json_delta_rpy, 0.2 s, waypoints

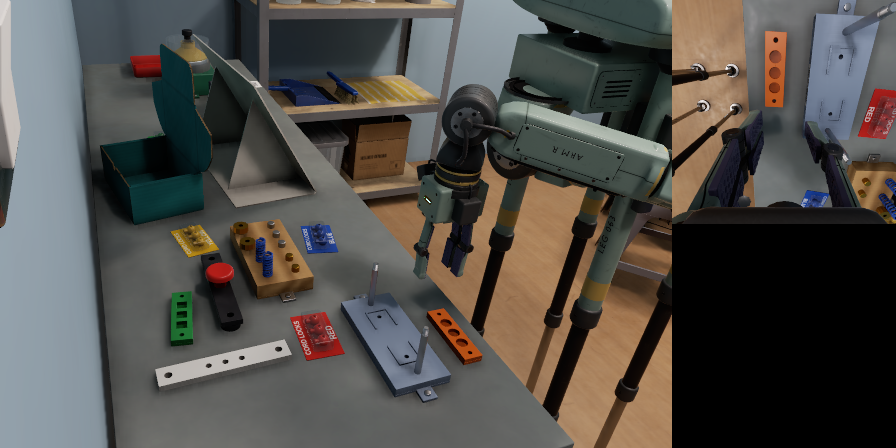R 478 148 112, 1 -2 -100, 100 6 1, 48. Base. Camera 920 764 611, -34 -79 -51, -93 35 7

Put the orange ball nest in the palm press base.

{"arm": {"position": {"x": -6.8, "y": 40.5, "z": -13.0}, "rotation": {"roll": 0.5, "pitch": 0.1, "yaw": -3.0}}, "base": {"forward": -0.1, "left": 0.0, "turn_left": 0.0}}
